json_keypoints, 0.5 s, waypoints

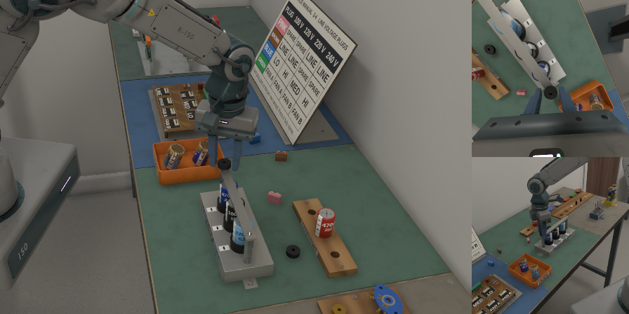R 511 137 966, -1 0 -100, -99 11 1, 34. Base. Camera 620 -697 1592, -8 80 -59, 99 14 4
{"arm": {"points": [511.7, 136.9, 1086.2, 538.0, 133.8, 966.0, 484.0, 139.6, 966.3]}, "base": [0.0, 0.0, 0.000]}

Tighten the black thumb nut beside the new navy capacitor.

{"arm": {"points": [511.7, 136.2, 1085.8, 521.2, 124.2, 965.7, 500.6, 149.2, 965.9]}}
